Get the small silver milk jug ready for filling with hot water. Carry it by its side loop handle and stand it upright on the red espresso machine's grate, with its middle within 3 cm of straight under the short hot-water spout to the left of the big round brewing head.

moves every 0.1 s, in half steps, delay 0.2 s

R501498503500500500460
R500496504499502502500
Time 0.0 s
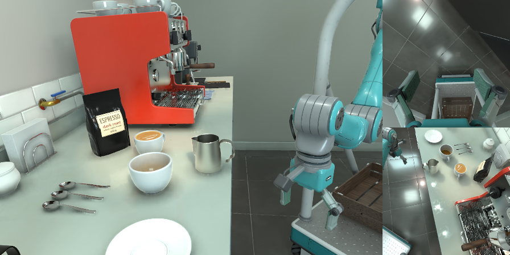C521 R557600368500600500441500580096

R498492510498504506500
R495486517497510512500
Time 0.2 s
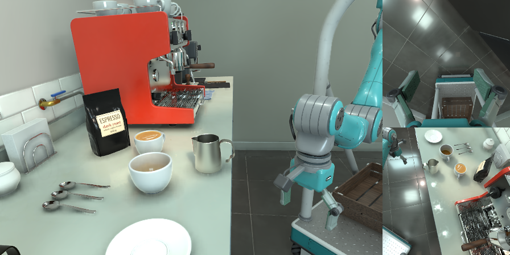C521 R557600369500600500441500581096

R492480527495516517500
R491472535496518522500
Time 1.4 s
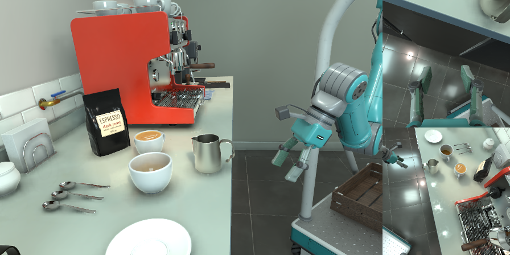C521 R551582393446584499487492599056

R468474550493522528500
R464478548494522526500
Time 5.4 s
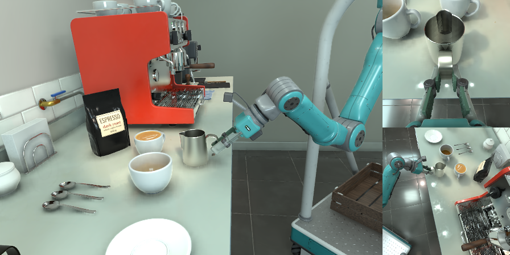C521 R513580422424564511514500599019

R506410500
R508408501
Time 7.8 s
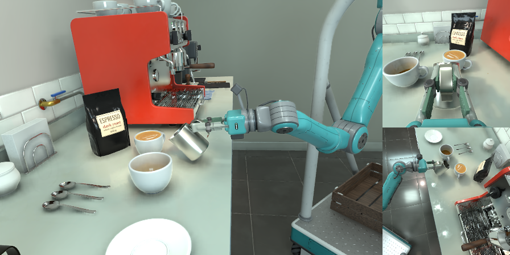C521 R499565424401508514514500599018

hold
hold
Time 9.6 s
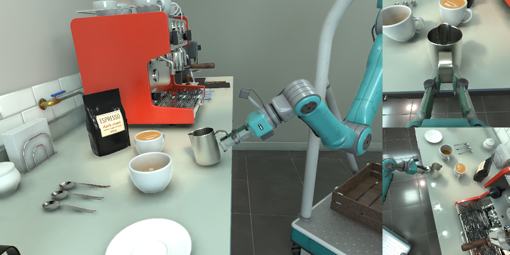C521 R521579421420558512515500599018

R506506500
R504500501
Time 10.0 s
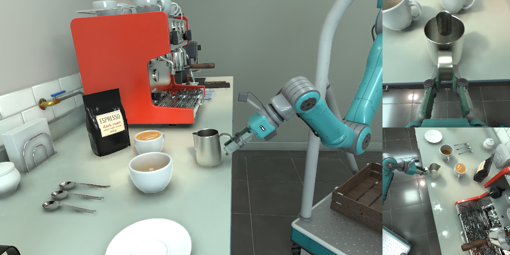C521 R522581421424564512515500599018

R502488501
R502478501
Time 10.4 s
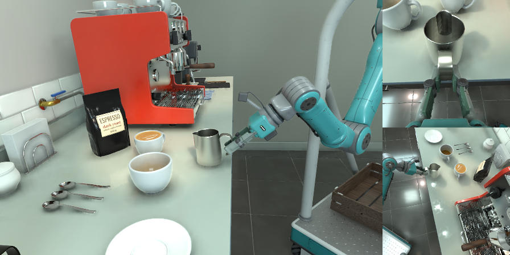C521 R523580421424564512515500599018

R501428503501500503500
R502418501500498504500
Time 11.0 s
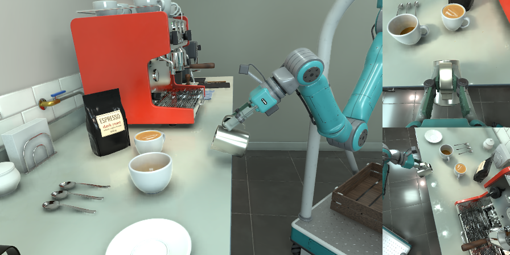C521 R522559421423563511514500599018

R502486501
hold
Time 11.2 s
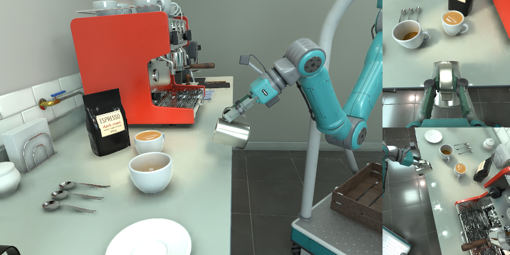C521 R522555421422562511514500599018

hold
R497496503500502504500
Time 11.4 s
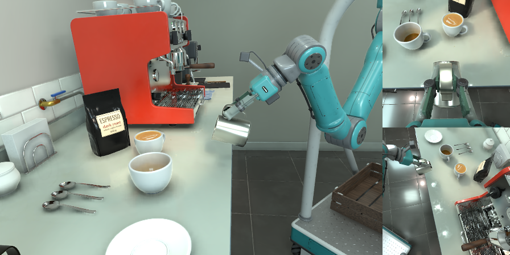C521 R522554421422562511514500599018

R490498505502504507500
R483502506504508512500
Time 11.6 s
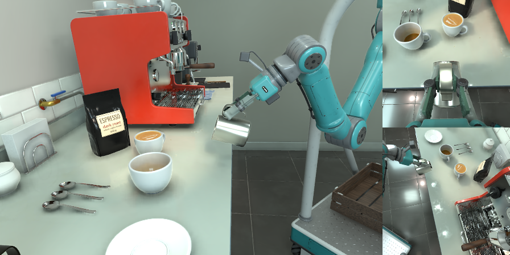C521 R522554421422561511514500599018

R474502507505512519500
R465504508508514524500
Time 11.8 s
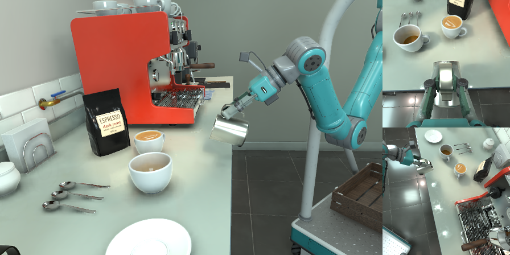C521 R520555421420559514516500599018

R459508512511516528500
R459512512510518530500
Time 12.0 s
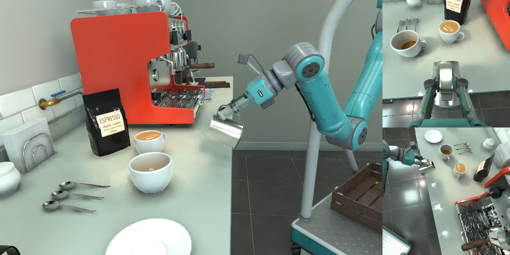C521 R517555422417552519522499598018

R459516512509518532500
R461520513509518532500
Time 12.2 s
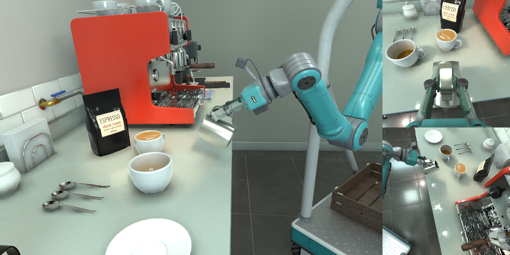C521 R512557423413542527528497596018

R465522512510518530500
R472520511509516527500
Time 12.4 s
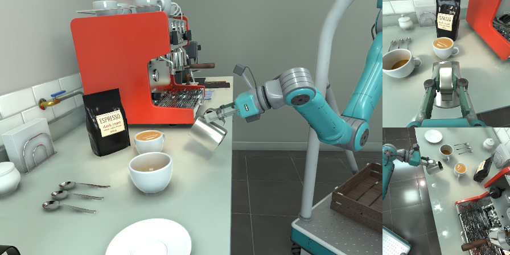C521 R507559424411530534535498594018

R480518507506514522500
R489514506505510515500
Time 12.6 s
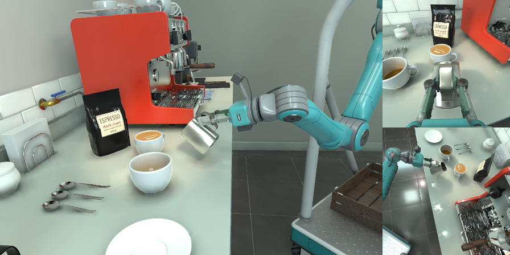C521 R503562425411519541542498591018

R495508502503504508500
R499502502500502504500
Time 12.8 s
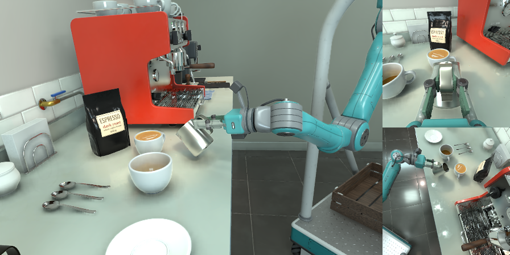C521 R501564426412511546546500589018

hold
R501496503500500500500
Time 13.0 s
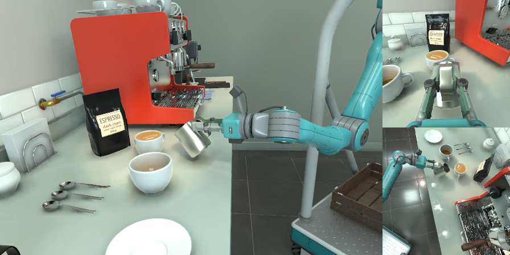C521 R500565426412509547547500588018

hold
R502498501
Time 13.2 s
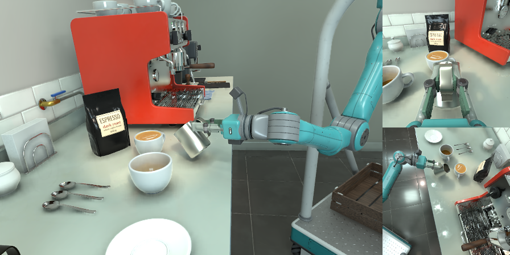C521 R500565426412509547548500588018

R507504498
R512510496
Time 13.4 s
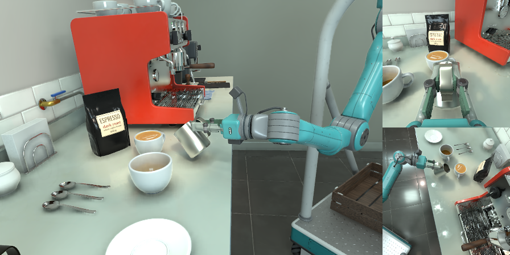C521 R500565426412509547547500588018

R523514492499500497500
R532516485498500495500
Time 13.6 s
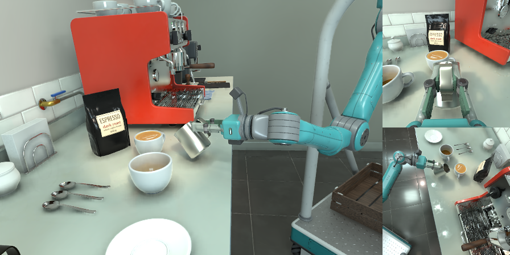C521 R501566426412509547547500588018

R537518482492500486500
R539522483487502478500
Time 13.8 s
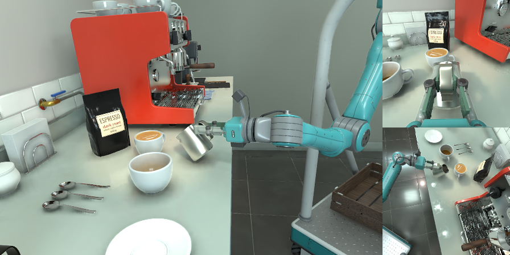C521 R504568424412510547547500588018

R537520482485502473500
R536520480484500470500
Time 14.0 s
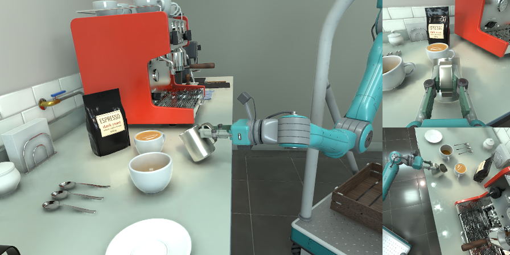C521 R508570422413517547547500588018

R534524483484500470500
R532526485484500470500
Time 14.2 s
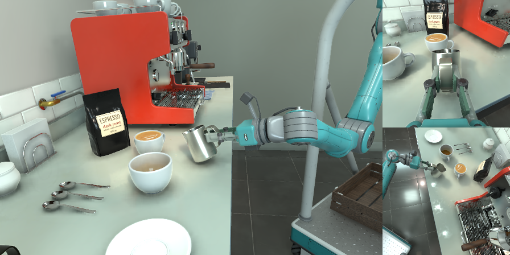C521 R512573420416529546548500588018

R529526486485500473500
R524522488489500479500
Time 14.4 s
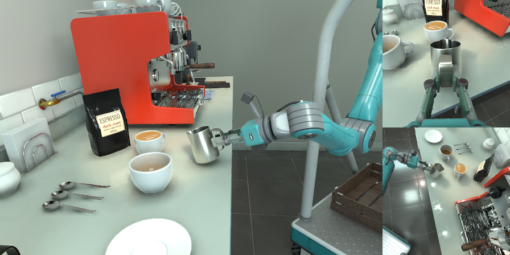C521 R516576418420541544548500588018

R516518493492500486500
R510512495495500491500
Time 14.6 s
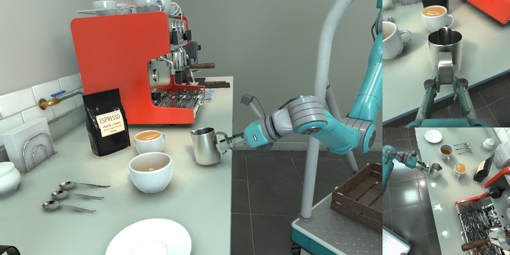C521 R519579416424551541548500588018

hold
hold
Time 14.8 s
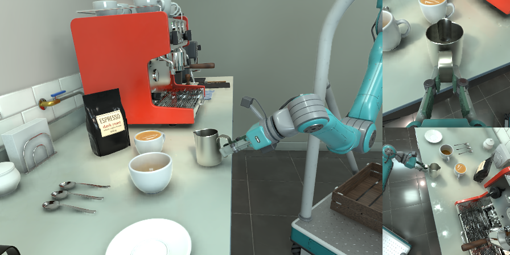C521 R520581415426555540548500588018

hold
hold
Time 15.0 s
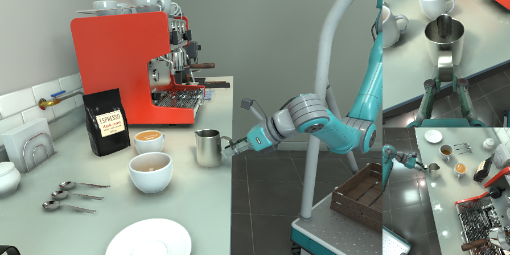C521 R521582415427556540548500588018

hold
hold
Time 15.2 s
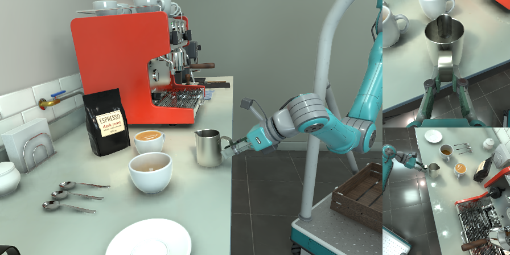C521 R521582415427556540548500588018

R501496503
hold
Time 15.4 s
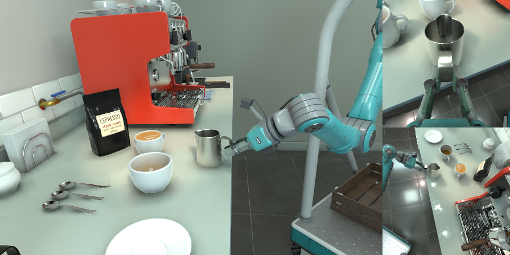C521 R520582415427556540548500588018

hold
hold
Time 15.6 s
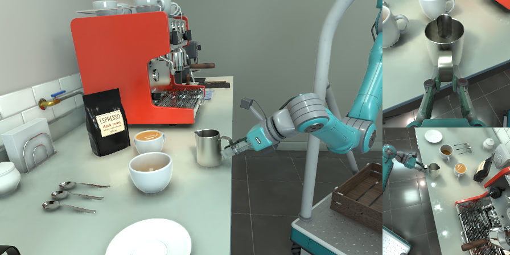C521 R520582415427556540548500588018

R501496503500500500522
hold
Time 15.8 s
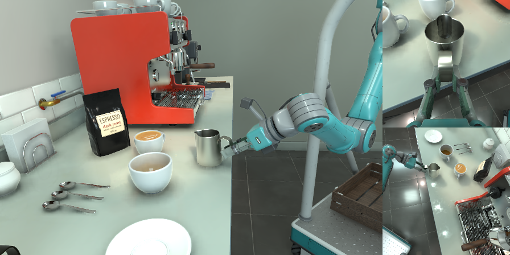C521 R520582415427556540548500588018

hold
R502498501
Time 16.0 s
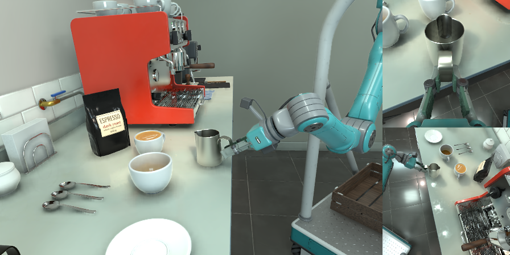C521 R520582415427556539548500588019

hold
hold
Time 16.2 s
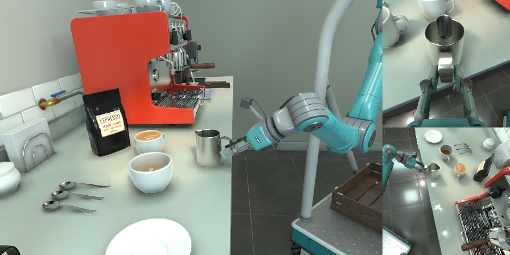C521 R520582415427556540548500588040

R507496498
R517492496
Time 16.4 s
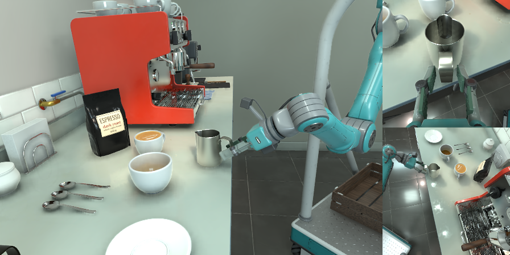C521 R520582415427556540548500588040

R526488493497492501500
R532484495496478500500
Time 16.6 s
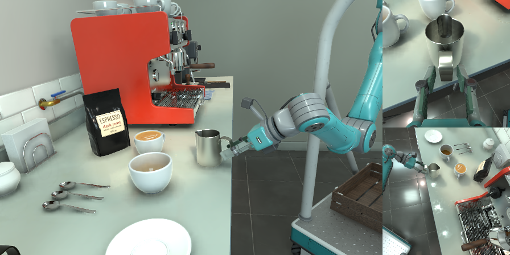C521 R522581415427556539547500588040

R530484501492464499500
R521486506490454498500
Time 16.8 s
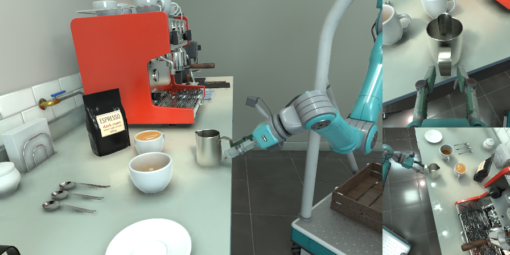C521 R526580414424557533540501592040

R515486510489450500500
R510486513487448499500
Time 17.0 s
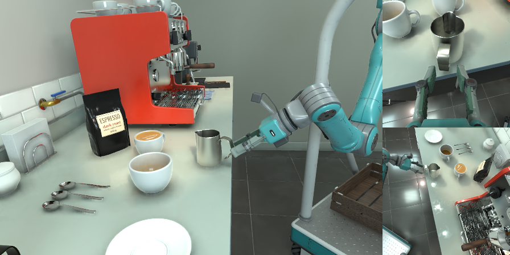C521 R528578414420558517524505597040

R507486516487448499500
R504488517487448499500
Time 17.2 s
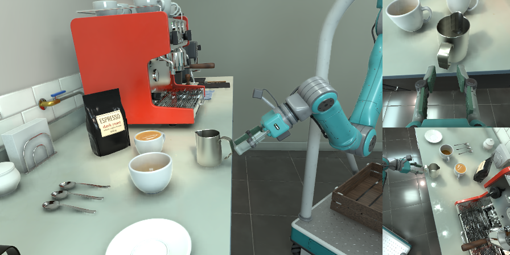C521 R529577416419559498504509599040

R502488518487448499480
R499490519487448499500
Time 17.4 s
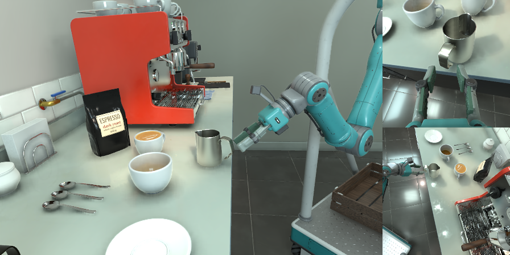C521 R530576417422558479484514598040

R497490518487448499500
R495490517487448499500
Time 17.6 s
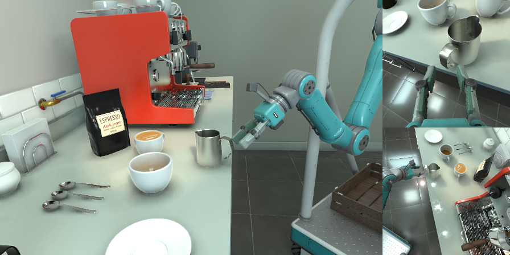C521 R529575419428557461465518592040

R493492517487448499500
R493492517488448497500
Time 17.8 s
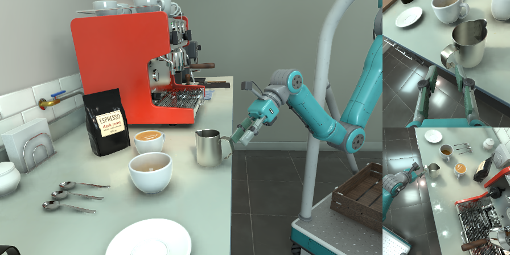C521 R529574421437555445448522582021

R492492514490450498500
R491494512489454500500
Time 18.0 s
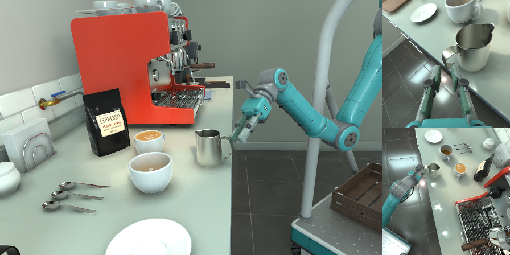C521 R528573423450553432433526569020

R492496510492464499500
R495496507494476498500
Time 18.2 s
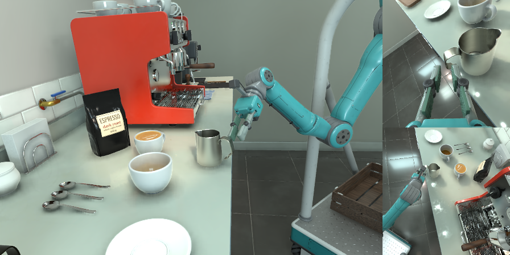C521 R527573424463550422422528555020

R499496502496486499500
hold
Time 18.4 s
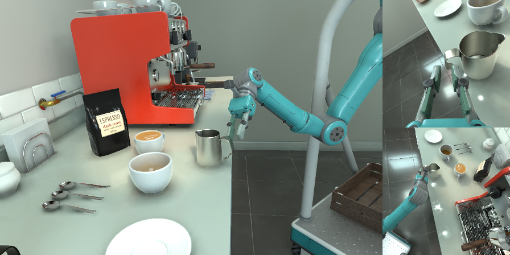C521 R526573425471548417417530547020

hold
hold
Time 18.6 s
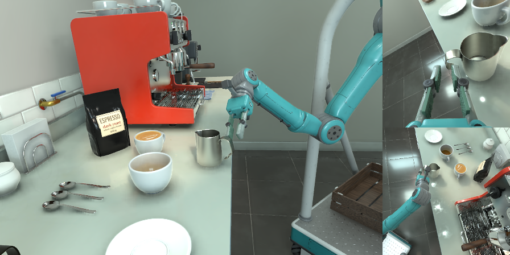C521 R526573425473548416416530544020

R502498501
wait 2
R504498500
hold
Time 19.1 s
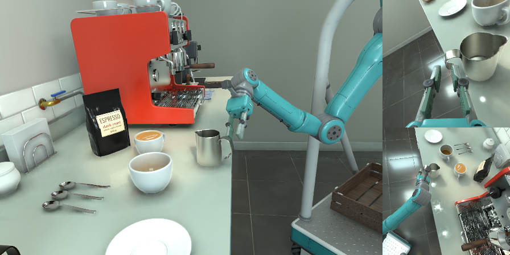C521 R526573425473548416416530545020

R502498501
hold
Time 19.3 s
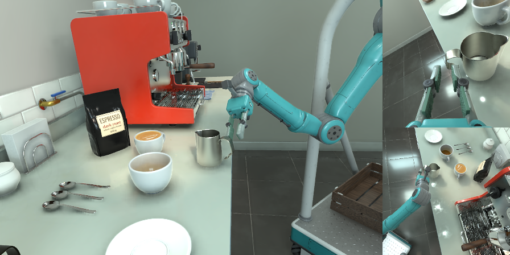C521 R526573424473548416416530545020

R500498500
R498502493
R497508486
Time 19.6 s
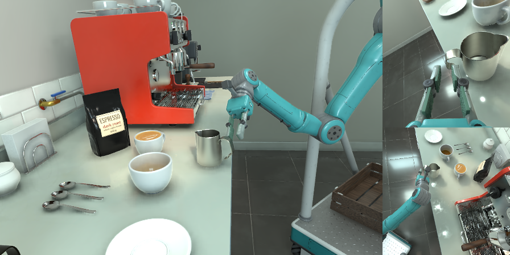C521 R526573425473548416416530545020

R494512476501500503500
R494514472
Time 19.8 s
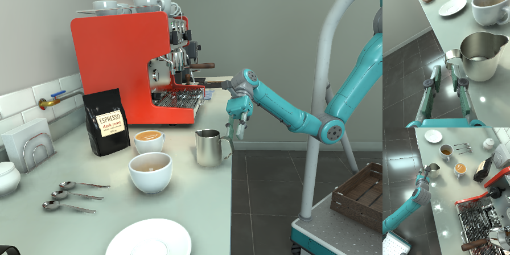C521 R526574423473548416416530545020

R495514474
R495510481
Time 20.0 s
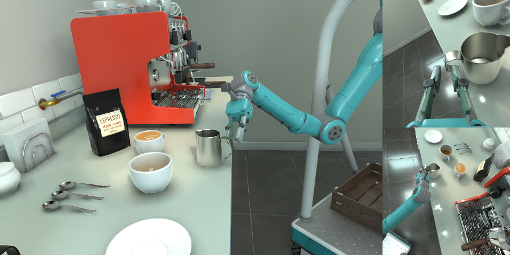C521 R525575420473548417416529545020

R497506486
R498504488
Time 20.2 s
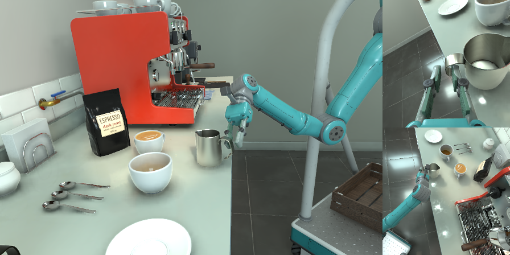C521 R524577418473548417416529545020

R500500494
hold
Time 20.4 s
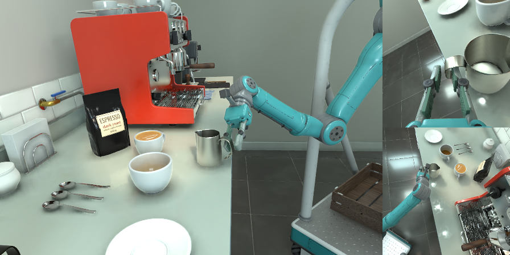C521 R523578416473548417416529545020

R502496501500500500480
hold
